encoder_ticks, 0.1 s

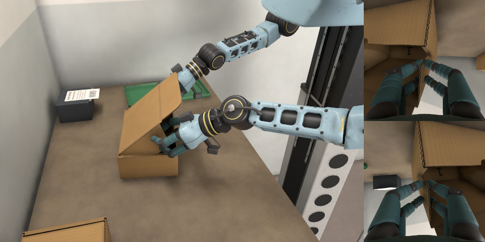R joints -29 13 -22 114 -12 -23 -68, 407 -96 113, 81 29 -52, -27 96 12, 2, tips 19 -9 128, 19 10 130, -19 10 130, -19 -8 128. L joints -23 31 -32 115 -29 -27 -34, 406 119 113, 81 -28 -52, 26 96 -12, 0, tips 19 6 126, 19 -7 129, -19 -7 128, -19 6 127. Torso joints 818. Base. Camera 393 693 554, -7 -83 -55, -100 8 -1
1714,2195,1797,3341,1908,1781,1276,2,19,-9,128,19,10,130,-19,10,130,-19,-8,128,1788,2397,1687,3354,1722,1736,1660,0,19,6,126,19,-7,129,-19,-7,128,-19,6,127,818,0,0,2048

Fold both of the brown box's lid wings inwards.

1715,2196,1796,3341,1908,1780,1275,13,19,-15,129,19,17,129,-19,16,130,-19,-15,129,1788,2398,1687,3353,1719,1738,1658,0,19,-10,118,19,28,101,-19,27,101,-19,-24,106,818,0,0,2048
